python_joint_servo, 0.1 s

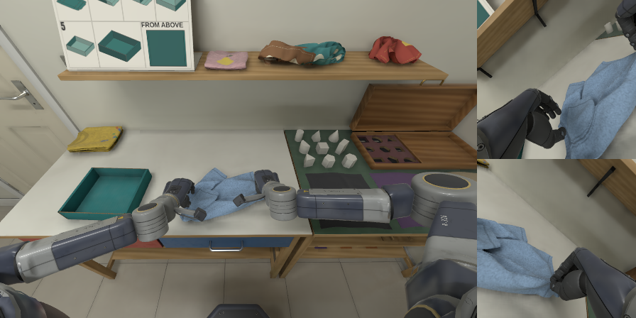R joints 36 74 -113 107 13 -66 92, 507 -73 878, 24 3 -97, 97 11 24, 0, tips 12 38 124, 18 48 125, 3 48 126, -13 47 122, -27 49 109. L joints 65 65 -117 118 1 -59 78, 475 172 880, 29 -2 -96, -95 7 -29, 25, tips 15 -27 124, 21 -67 126, 4 -67 125, -13 -67 121, -27 -69 109. Torso joints 582. Base. Head 0 46. Camera 114 1 1445, 70 0 -72, 0 -100 0
right.servo_j([0.621, 1.294, -1.971, 1.871, 0.232, -1.150, 1.603])
right.gripper.move(0.000)
right.move_thumb(0.012, 0.038, 0.124)
right.move_index(0.018, 0.048, 0.125)
right.move_middle(0.003, 0.048, 0.126)
right.move_ring(-0.013, 0.047, 0.122)
right.move_little(-0.027, 0.049, 0.109)
left.servo_j([1.137, 1.134, -2.045, 2.059, 0.020, -1.027, 1.367])
left.gripper.move(0.025)
left.move_thumb(0.015, -0.027, 0.124)
left.move_index(0.021, -0.067, 0.126)
left.move_middle(0.004, -0.067, 0.125)
left.move_ring(-0.013, -0.067, 0.121)
left.move_little(-0.027, -0.069, 0.109)
torso.move(0.582)
base.move(0.000, 0.000, 0.000)
head.move(-0.001, 0.799)

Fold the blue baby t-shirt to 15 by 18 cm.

right.servo_j([0.621, 1.295, -1.971, 1.872, 0.233, -1.150, 1.603])
right.move_thumb(0.017, 0.060, 0.116)
right.move_index(0.019, 0.036, 0.120)
right.move_middle(0.004, 0.042, 0.122)
left.servo_j([1.017, 1.190, -1.933, 1.951, 0.205, -0.987, 1.298])
left.gripper.move(0.027)
left.move_thumb(0.015, -0.026, 0.125)
left.move_index(0.021, -0.068, 0.125)
left.move_middle(0.004, -0.068, 0.125)
left.move_ring(-0.013, -0.069, 0.121)
left.move_little(-0.027, -0.070, 0.109)
head.move(-0.001, 0.797)
